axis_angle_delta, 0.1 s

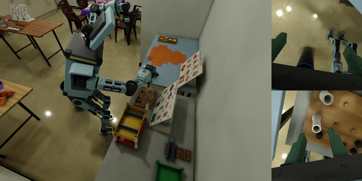R 566 -47 119, -1 0 -100, 16 -99 0, 42. L 412 434 482, 0 0 -100, 0 -100 0, 110. Base. Camera 334 -939 1070, 8 65 -75, 99 -12 0

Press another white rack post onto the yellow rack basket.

right position: 0.1 0.0 -0.6; rotation: 0.51 -0.86 0.02 0.3
left position: 0.0 0.0 0.0
